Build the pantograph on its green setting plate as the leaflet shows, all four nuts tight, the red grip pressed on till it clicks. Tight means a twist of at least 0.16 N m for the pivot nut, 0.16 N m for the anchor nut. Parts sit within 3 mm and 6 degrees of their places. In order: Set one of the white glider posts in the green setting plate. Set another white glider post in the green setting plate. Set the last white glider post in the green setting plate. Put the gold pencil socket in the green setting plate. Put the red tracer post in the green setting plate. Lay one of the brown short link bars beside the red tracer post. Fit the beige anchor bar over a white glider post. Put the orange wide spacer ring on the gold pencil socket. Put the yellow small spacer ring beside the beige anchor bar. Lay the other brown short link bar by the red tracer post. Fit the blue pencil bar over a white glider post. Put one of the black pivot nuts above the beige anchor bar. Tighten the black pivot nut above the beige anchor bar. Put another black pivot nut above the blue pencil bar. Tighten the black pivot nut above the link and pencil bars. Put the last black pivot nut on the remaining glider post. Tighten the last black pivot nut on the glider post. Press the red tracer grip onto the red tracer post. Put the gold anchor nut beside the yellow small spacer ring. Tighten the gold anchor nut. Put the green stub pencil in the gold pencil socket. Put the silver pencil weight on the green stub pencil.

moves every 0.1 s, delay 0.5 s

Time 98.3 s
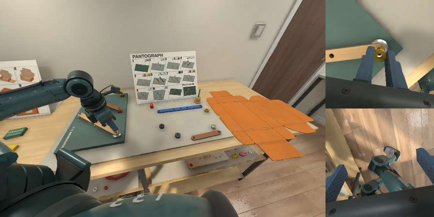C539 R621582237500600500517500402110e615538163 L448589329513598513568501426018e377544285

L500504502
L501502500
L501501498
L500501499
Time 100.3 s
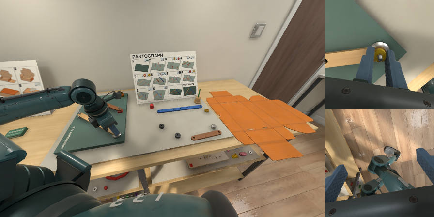C539 R621582237500600500517500402110e615538163 L448595329513598513568501426018e377544284

L500494500
L500482500500501500500
L507471500500502500500
L519465500499504501500
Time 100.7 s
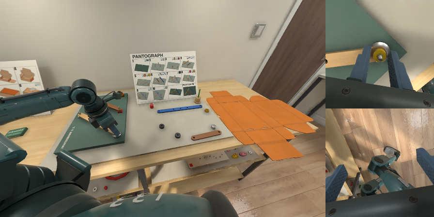C539 R621582237500600500517500402110e615538163 L448595329513598513568501426028e377544284

L534469501498506502503
L546480502498506502500e529470549
L553491502498506501500
L555497502499506501500
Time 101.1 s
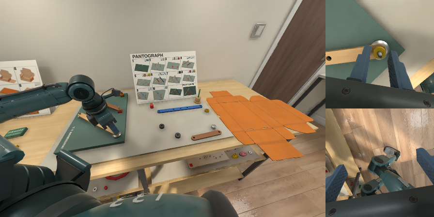C539 R621582237500600500517500402110e615538163 L449588329513598513567501425028e377544285

L556501501499506501500
L556501501499506501500
L556500501499506501500e555478533
L556500502499506501500
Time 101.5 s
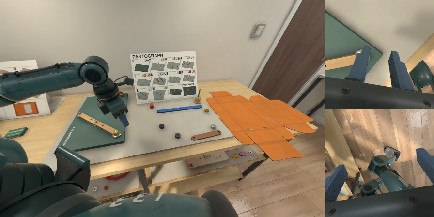C539 R621583237500600500517500402110e615538163 L467579330511599509560501420031e389533304

L556500502499506501500
L556501502499506501500
L556501502499506501500
L556500502499506501500
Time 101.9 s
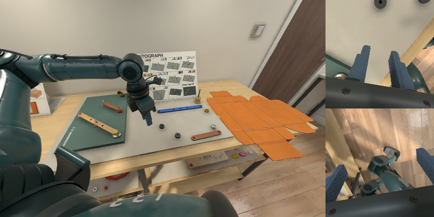C539 R621583237500600500517500402110e615538163 L490579330509599507553501415031e410523321

L556500502499506501500e558497505
L556500502499506501500e558498500
L556503502500506501500e558503497
L555506503500507501500e557509494
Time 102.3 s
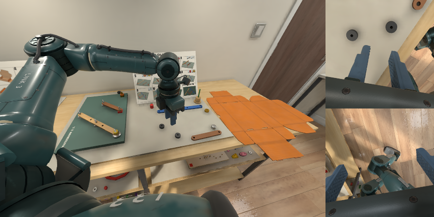C539 R621582237500600500517500402110e615538163 L514578331507600504545500411031e435519330

L549515503500507501500e552513492
L540527502499506501500e544519492
L528534502500506501500
L514533502500506502500
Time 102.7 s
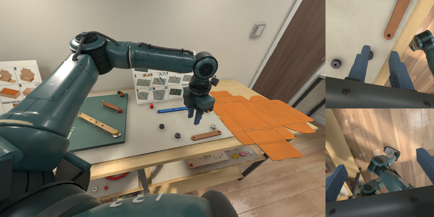C539 R620582237500600500517500402110e615538163 L537579331505600502537500407031e460519331

L504525502500505501500
L501512501
L500503501
hold
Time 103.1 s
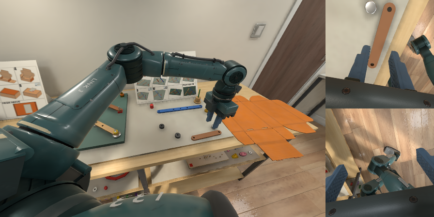C539 R620583237500600500517500402110e615538163 L555588331502600500529500404031e479526327

hold
L500508501
L500516501
L500519500
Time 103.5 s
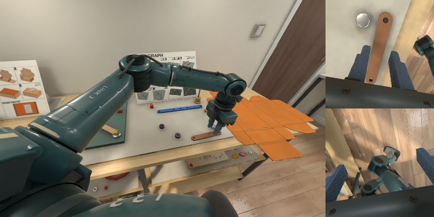C539 R621583237500600500517500402110e615538163 L556594332501600500524500403031e481530327

L500516500
L500512500
L500507500
L500503500
hold
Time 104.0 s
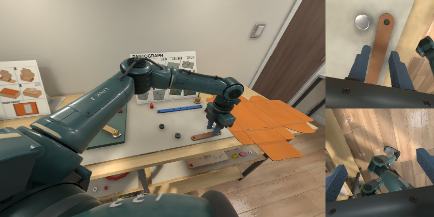C539 R621583237500600500517500402110e615538163 L556599332501600500524500403031e481533327

hold
L500500500500500500481
hold
hold
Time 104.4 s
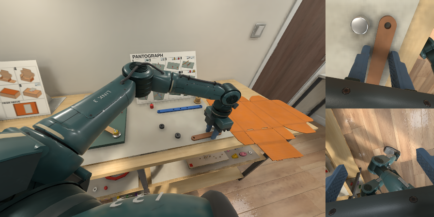C539 R621583237500600500517500402110e615538163 L556603332501600500524500403031e482535328

hold
hold
hold
L500495500500499500500
L499485501500498500500e499488499
